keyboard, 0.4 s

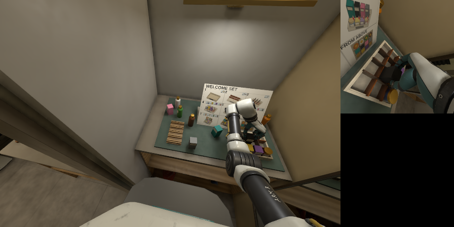R 481 607 350, -6 96 -28, 98 1 -21, 39, tips 15 19 125, 23 73 125, 6 73 125, -10 43 56, -22 41 51. Base. Camera 718, 0 75 66, 100 0 0

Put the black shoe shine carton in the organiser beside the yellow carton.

> a1 f10 x15
